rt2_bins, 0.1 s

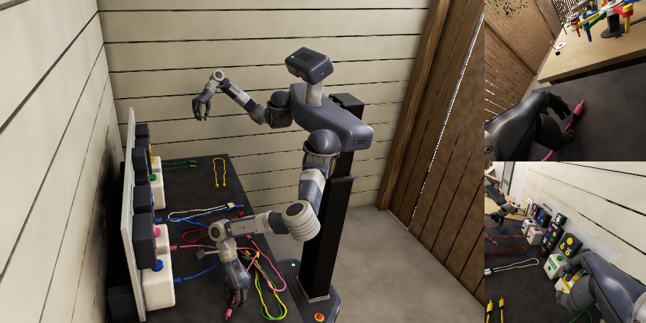R 409 -428 333, 12 33 -94, 76 58 30, 24, tips 15 27 124, 24 66 125, 6 67 126, -10 40 66, -21 39 59. L 446 417 28, 13 10 -99, 44 -90 -4, 28, tips 15 -26 125, 24 -68 126, 6 -68 125, -10 -41 66, -22 -39 59. Base. Camera 619 1153 1014, -22 -83 -51, -97 25 2

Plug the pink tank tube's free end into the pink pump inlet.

0 128 128 128 128 128 128 191 128 128 128 128 128 128 128 128 128 128 128 128 128 128 128 128 129 129 128 128 139 182 128 128 128 128 128 128 128 128 128 128 128 128 128 128 128 128 128 128
